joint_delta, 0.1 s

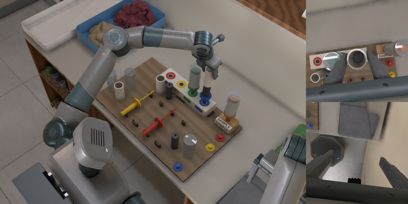R joints 5 133 22 93 -42 109 -162, 379 -469 477, 0 0 -100, 0 -100 0, 128. L joints 118 16 -103 73 -79 82 -125, 755 72 289, 34 0 -94, 0 -100 0, 53. Torso joints 588. Base. Camera -145 -535 1461, 41 45 -80, 74 -67 0

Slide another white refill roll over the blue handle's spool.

R501500500500500500500500 L506494505483506511489507 B500500500
